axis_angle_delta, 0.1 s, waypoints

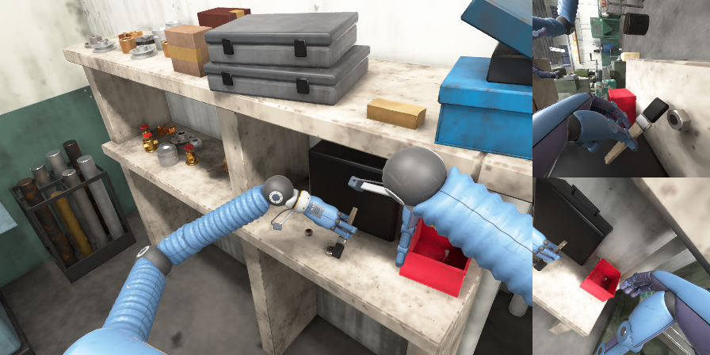R 632 -41 296, 0 0 -100, 100 0 0, 116, tips 15 -27 139, 23 111 142, 6 111 142, -11 111 137. L 770 222 84, 69 -21 -69, 16 98 -14, 15, tips 15 -27 144, 24 -58 142, 6 -56 142, -9 -36 57. Camera 98 -236 816, 54 63 -55, 71 -70 -10

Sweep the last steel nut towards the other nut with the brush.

right position: 0.0 0.0 0.0; rotation: 0.79 -0.61 0.11 0.1
left position: 0.0 4.2 3.0; rotation: 0.49 -0.71 0.51 4.6; gripper: 0.1; thumb: 0.1 -2.1 -0.2; index: -0.3 1.1 -0.4; middle: 0.0 1.0 -0.5; ring: 0.0 0.0 0.0
